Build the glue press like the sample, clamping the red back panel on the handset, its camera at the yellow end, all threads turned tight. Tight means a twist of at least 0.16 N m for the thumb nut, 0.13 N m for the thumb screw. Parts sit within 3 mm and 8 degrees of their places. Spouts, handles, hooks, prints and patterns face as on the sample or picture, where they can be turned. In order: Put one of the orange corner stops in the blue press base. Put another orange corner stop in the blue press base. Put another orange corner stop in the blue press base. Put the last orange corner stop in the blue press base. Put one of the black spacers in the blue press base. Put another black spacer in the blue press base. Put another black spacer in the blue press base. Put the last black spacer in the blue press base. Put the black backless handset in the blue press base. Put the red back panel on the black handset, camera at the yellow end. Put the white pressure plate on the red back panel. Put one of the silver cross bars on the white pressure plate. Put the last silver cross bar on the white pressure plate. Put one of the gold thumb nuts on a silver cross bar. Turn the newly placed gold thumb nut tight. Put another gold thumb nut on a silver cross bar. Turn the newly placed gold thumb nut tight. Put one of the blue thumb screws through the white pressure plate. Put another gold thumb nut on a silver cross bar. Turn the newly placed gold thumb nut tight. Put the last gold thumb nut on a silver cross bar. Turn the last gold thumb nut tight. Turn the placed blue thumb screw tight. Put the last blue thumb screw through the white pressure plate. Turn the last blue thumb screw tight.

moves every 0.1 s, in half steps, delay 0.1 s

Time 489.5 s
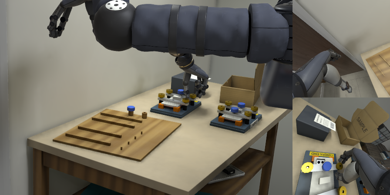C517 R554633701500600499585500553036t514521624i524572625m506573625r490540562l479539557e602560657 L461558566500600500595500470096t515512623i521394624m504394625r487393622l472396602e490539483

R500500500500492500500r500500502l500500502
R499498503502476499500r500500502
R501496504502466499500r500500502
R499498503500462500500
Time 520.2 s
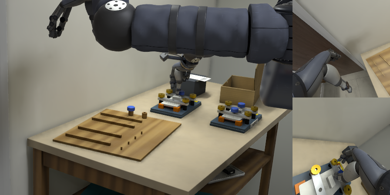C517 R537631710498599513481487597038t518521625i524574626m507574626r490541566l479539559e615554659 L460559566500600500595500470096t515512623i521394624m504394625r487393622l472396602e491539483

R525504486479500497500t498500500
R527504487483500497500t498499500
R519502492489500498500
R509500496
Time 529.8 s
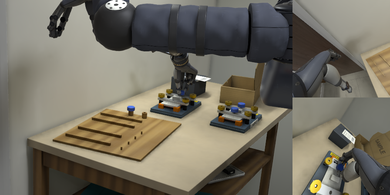C517 R542632708500600500549500587018t511528624i524559625m505563625r490543556l478541551e603561657 L461559567500600500595500470096t515512623i521394624m504394625r487393622l472396602e490538483

Rt500498500i500503500m500503500
R501500497t501497500i500503500m500503500
Rt502493500i500510500m500507500r500499502l500499502
Rt503495500i500511500r500497504l500499503
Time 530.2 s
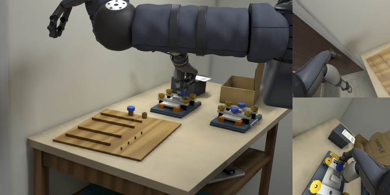C517 R542632708500600500549500587026t511524624i525564625m506567626r490543556l478541551e602561657 L461558566500600500595500470096t515512623i521394624m504394625r487393622l472396602e490538483

Rt503498500i499508500r500498506l501498506
Rt502500501i499502501l500500504
Rt502500501i499499500l500500502
Ri500499500r500500502l500500502
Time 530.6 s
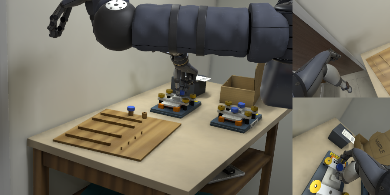C517 R542632708500600500550500587036t514522624i524573626m506572626r490541562l478540556e602561657 L461558566500600500595500470096t515512623i521394624m504394625r487393622l472396602e490538483

Rr500500502
R498480497r500500502
R493452493500498500500r500500502l501500502
R479442478499488498500
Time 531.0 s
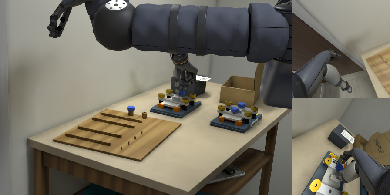C517 R542627707500600500549500587035t515522625i524572625m506572626r490541565l478540558e603560657 L460559567500600500595500470096t515512623i521394624m504394625r487393622l472396602e490538483

R455456457499472498500
R439472447500464500500
R433486441500462500500
R432494439500462500500
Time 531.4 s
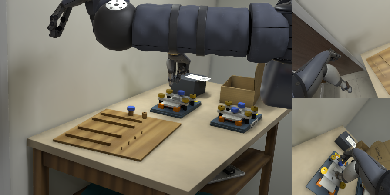C517 R530620697500600500527500596036t515522625i524572625m506572626r490541566l479540559e602559657 L461558566500600500595500470096t515512623i521394624m504394625r487393622l472396602e490538483

R432498439500462500500
R432500439500462500500
R431500438498462501500e470508494
R432502439498464501500
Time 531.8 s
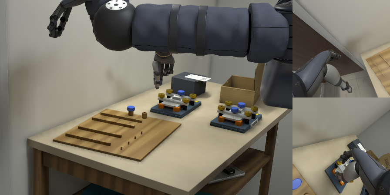C517 R515620683500600500498500600036t515522625i524572625m506572626r490541566l479540559e596561656 L461558566500600500595500470096t515512623i521394624m504394625r487393622l472396602e491538483

R432508439500462500500
R434516443500462500500
R438524445500464500500
R452530455501470502500
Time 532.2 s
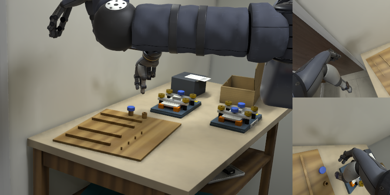C517 R500623671501600500471500596036t515522625i524572625m506572626r490541566l479540559e588565653 L461559566500600500595500470096t515512623i521394624m504394625r487393622l472396602e490538483

R471532474499478503500
R487528487498486501500
R493522493500492500500
R495512496500496500500
